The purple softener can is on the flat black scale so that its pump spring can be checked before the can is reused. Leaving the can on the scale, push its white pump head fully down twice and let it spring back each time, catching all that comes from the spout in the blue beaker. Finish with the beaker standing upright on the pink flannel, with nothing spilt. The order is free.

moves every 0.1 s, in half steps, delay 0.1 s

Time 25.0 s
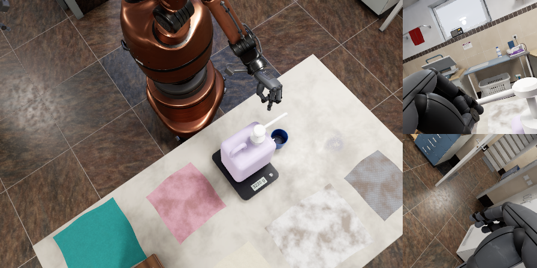C570 R339688398500600501418500442081t513490603i518589604m503590605r489590602e378684473 L536746365504571429422546543000t518463568i514460605m505463562r492466556e479664429

L533602530478468533500
L527604529479466531500e584576447
L522606525479464531500
L518602526477462529500i500499500
L508600523478462527500
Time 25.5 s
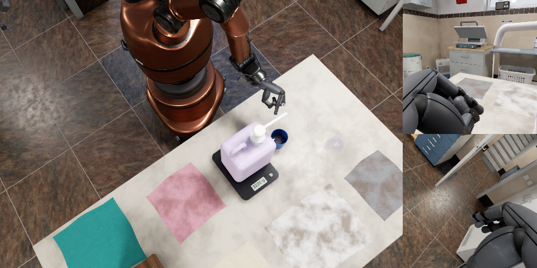C570 R339688398500600501418500442081t513490603i518589604m503590605r489590602e378683474 L544774372508555417403524507000t518463568i515460604m505463562r492466556e502684414

L503586520481466524500
L499568518484470518500
L498548514488478513500i500499500
L498532508493486509500
L498516506496492505500i500499500
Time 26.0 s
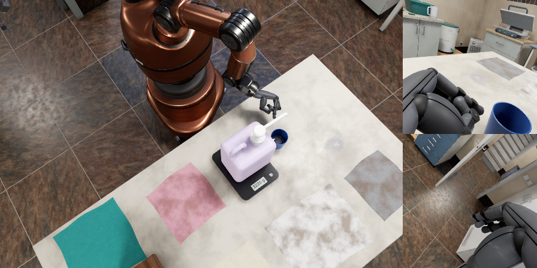C570 R339688398500600501418500442081t513490603i518589604m503590605r489590602e378683474 L546795378523543413403503475000t518463568i515462604m505463562r492466556e513704406

L498506501i500499500
hold
Li500499500
hold
L500498500t500500503i499495502m500500501
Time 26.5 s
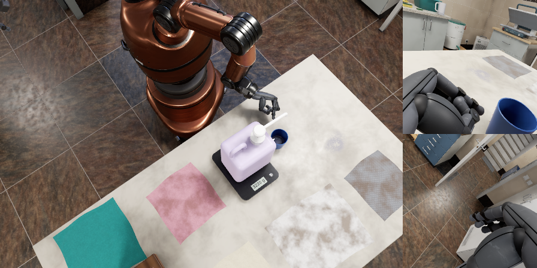C570 R339688398500600501418500442081t513490603i518589604m503590605r489590602e378683474 L546797378525542413404500472000t518463568i515462604m505463562r492466556e514706405

Lt499501515i498482504m500499511r500501505
Lt497516532i499467504m499489529r499498524
Lt495541533i502460501m498464539r498474544
Lt496545521i503464497m499454531r498450541
Lt498532506i504475496m500459515r499450523
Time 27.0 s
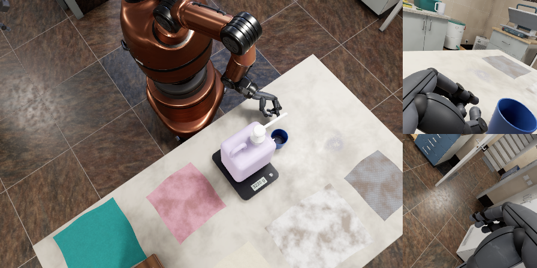C570 R339688398500600501418500442081t513490603i518589604m503590605r489590602e378683474 L546797378525542413404500472019t515476598i514436608m504454591r491465580e514706405

Lt500515499m500476503
Lt500506499m500489500r500485498
Lr500492498
Lm500498499
L501500498t500496501i500503500m500501499r500503500
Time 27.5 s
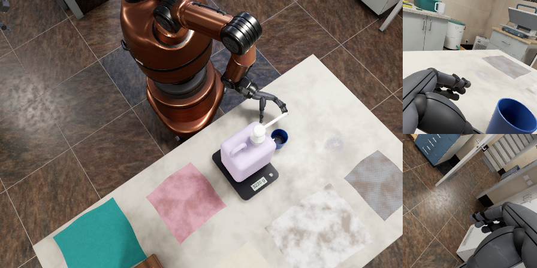C570 R339688398500600501418500442081t513490603i518589604m503590605r489590602e378683474 L546797378525542413404500472081t513510603i518412605m503411606r490412603e514706405

L502502492t500491502m500501500r500504500
L504508485t500496501m500505500
L508514471t500495501i500499500m500501500
L512518460t500502500i500496499m500501500
L513522454m500501500
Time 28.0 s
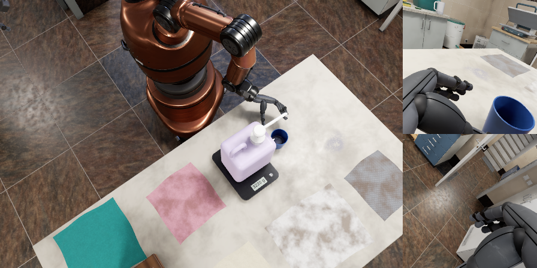C570 R339688398500600501418500442081t513490603i518589604m503590605r489590602e378683474 L547799374525542413404500472076t513504605i518418606m503414605r490415602e513708404

L512522449i500498499m500502500e501522490
L511520453
L511518462i500501500
L508512473
L502508484
